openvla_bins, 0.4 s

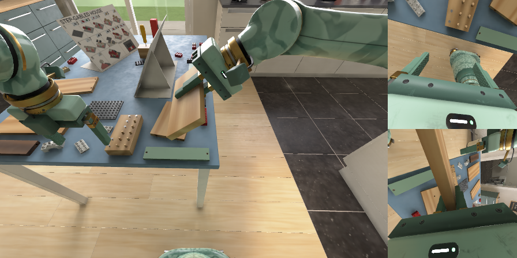R -24 -77 343, -77 41 49, -64 -50 -58, 15. L -277 26 362, 0 63 77, 100 0 0, 107. Base. Head 0 50. Camera 482, 0 -64 -77

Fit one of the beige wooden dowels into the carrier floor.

128 128 128 128 128 128 0 128 128 128 128 128 128 247 124 107 122 128 128
